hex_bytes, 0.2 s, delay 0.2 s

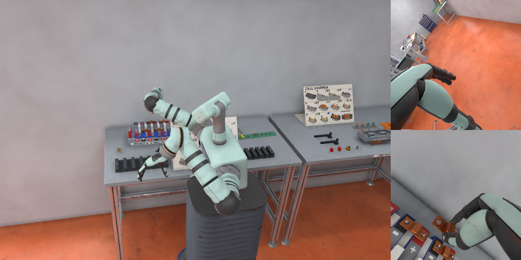R -228 1101 2033, 1 100 0, -10 0 100, 8, tips 13 24 104, 13 51 105, 5 38 53. L -129 831 1007, 0 100 -1, 98 0 22, 81, tips 13 10 103, 18 -89 104, 3 -90 105. Base. Camera 1287, 2 52 85, 100 -4 0

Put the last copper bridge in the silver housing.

9C17DE8CC7F17F87BDFFF800800800800800800800800800800800800800800800000800800800800800800800800800800800800
